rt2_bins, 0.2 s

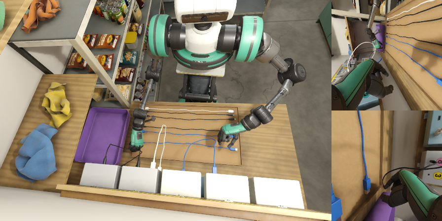R 546 -324 49, 41 -60 -69, 81 58 -1, 8, tips 15 31 125, 15 64 126, 7 43 75, -10 40 66, -22 39 59. L 466 173 161, 71 -10 -70, 15 99 0, 16, tips 15 -25 125, 15 -69 125, 7 -44 74, -10 -40 66, -21 -39 59. Base. Camera 699 50 1034, -38 -21 -90, -20 97 -14

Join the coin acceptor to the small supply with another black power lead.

0 150 122 123 128 128 128 233 128 128 128 128 128 128 128 128 128 128 128 128 128 128 128 128 128 128 128 128 128 214 128 128 128 128 128 128 128 128 128 128 128 128 128 128 128 128 128 128
